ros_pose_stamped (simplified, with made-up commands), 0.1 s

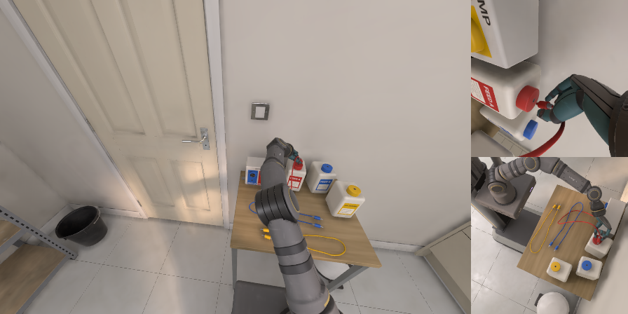R 667 -67 199, -3 -78 -62, 100 0 -6, 11, tips 13 23 104, 13 56 105, 5 36 62. Base. Camera 25 170 699, 78 10 -62, 13 -99 0
pose: {position: {x: 0.6671, y: -0.0670, z: 0.1988}, orientation: {x: 0.626, y: 0.646, z: -0.325, w: 0.291}}
gripper: {position: 0.0106}
thumb: {thumb_x: 0.0128, thumb_y: 0.0229, thumb_z: 0.1044}
index: {index_x: 0.0127, index_y: 0.0558, index_z: 0.1052}
middle: {middle_x: 0.0051, middle_y: 0.0363, middle_z: 0.0624}
base: {forward: 0.0000, left: 0.0000, turn_left: 0.000}

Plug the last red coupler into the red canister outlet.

pose: {position: {x: 0.6670, y: -0.0682, z: 0.2044}, orientation: {x: 0.657, y: 0.676, z: -0.247, w: 0.225}}
gripper: {position: 0.0111}
thumb: {thumb_x: 0.0129, thumb_y: 0.0222, thumb_z: 0.1047}
index: {index_x: 0.0125, index_y: 0.0555, index_z: 0.1051}
middle: {middle_x: 0.0050, middle_y: 0.0367, middle_z: 0.0618}
base: {forward: 0.0002, left: -0.0001, turn_left: 0.000}
